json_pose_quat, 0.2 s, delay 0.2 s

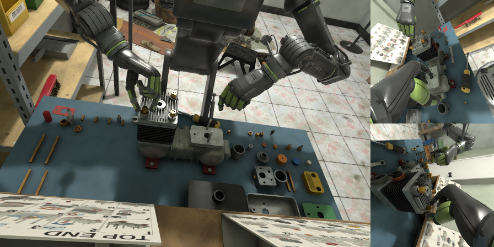R 462 -183 222, 63 14 -76, -10 99 10, 10, tips 15 29 125, 15 64 126, 6 44 74, -10 40 66, -22 39 59. L 370 73 182, 0 0 -100, -31 95 0, 39, tips 15 -10 124, 15 -84 125, 7 -43 74, -10 -40 66, -21 -39 60. Base. Camera 892 -154 662, -66 13 -74, -1 98 18
{"right": {"position": [0.462, -0.183, 0.222], "rotation": [0.340, -0.031, 0.938, 0.064], "gripper": 0.010, "thumb": [0.015, 0.029, 0.125], "index": [0.015, 0.064, 0.126], "middle": [0.006, 0.044, 0.074], "ring": [-0.010, 0.040, 0.066], "little": [-0.022, 0.039, 0.059]}, "left": {"position": [0.370, 0.073, 0.182], "rotation": [0.002, 0.158, -0.987, -0.001], "gripper": 0.039, "thumb": [0.015, -0.010, 0.124], "index": [0.015, -0.084, 0.125], "middle": [0.007, -0.043, 0.074], "ring": [-0.010, -0.040, 0.066], "little": [-0.021, -0.039, 0.060]}, "base": [0.000, 0.000, 0.000]}

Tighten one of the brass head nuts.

{"right": {"position": [0.463, -0.184, 0.222], "rotation": [0.329, -0.244, 0.907, 0.098], "little": [-0.021, 0.039, 0.058]}, "left": {"position": [0.371, 0.073, 0.182], "rotation": [0.002, 0.158, -0.987, 0.000], "thumb": [0.015, -0.009, 0.125], "ring": [-0.010, -0.040, 0.065]}}
